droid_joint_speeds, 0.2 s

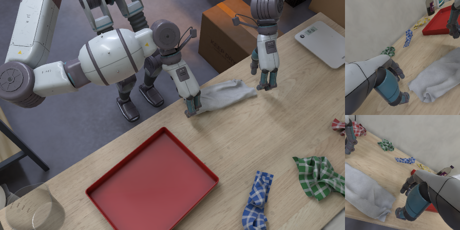R joints 91 46 -71 128 37 -96 82, 643 -112 924, 0 1 -100, 99 -16 0, 50, tips 21 22 153, 30 92 155, 6 93 154. L joints 106 56 -86 117 54 -60 49, 713 158 923, 0 0 -100, -94 35 0, 47, tips 21 -24 153, 29 -91 154, 6 -91 154. Torso joints 429. Base. Camera 1067 -472 1790, -41 29 -87, 58 81 0

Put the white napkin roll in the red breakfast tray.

[-0.03, -0.12, -0.03, -0.06, -0.09, -0.10, 0.12, 0.75, 0.005, 0.082, -0.014, 0.000, -0.052, -0.010, 0.001, -0.017, -0.004, -0.04, -0.06, 0.00, -0.04, -0.07, 0.00, 0.07, 0.60, -0.005, -0.012, -0.001, 0.000, -0.003, -0.003, 0.000, 0.000, 0.000, 0.000, 0.000, 0.000, 0.00]
